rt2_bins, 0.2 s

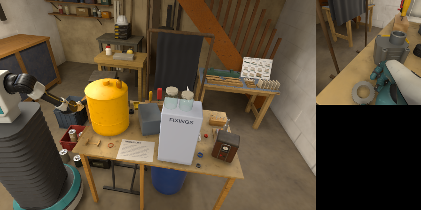R 531 -570 16, 54 -3 -84, -4 -100 0, 36, tips 15 12 112, 15 82 114, 6 44 74, -10 40 66, -21 39 60. Base. Camera -968 -877 1038, 81 -9 -57, -7 -100 5

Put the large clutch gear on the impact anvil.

0 133 128 121 128 128 128 159 128 128 128 128 128 128 128 128 128 128 128 128 128 128 128 128 128 128
